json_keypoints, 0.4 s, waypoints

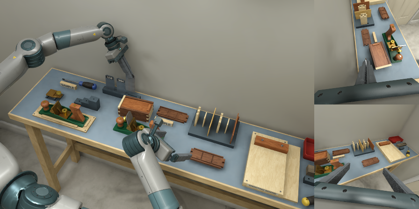R 565 -416 236, 73 -15 -67, -21 -98 0, 128. L 830 24 169, 10 -48 -87, -97 -24 2, 3. Base. Camera -80 -747 1200, 58 38 -72, 59 -81 4
{"right": {"points": [478.1, -397.2, 316.4, 580.5, -343.1, 236.0, 549.7, -487.9, 235.6]}, "left": {"points": [818.2, 81.8, 273.3, 819.0, 21.0, 169.3, 840.9, 26.4, 168.8]}, "base": [0.0, 0.0, 0.000]}

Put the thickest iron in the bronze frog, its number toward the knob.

{"right": {"points": [477.7, -396.1, 317.1, 580.1, -342.1, 236.6, 549.3, -486.9, 236.4]}, "left": {"points": [763.1, 135.5, 330.4, 751.2, 78.4, 225.0, 771.5, 76.9, 225.5]}, "base": [0.1, 0.0, 0.000]}
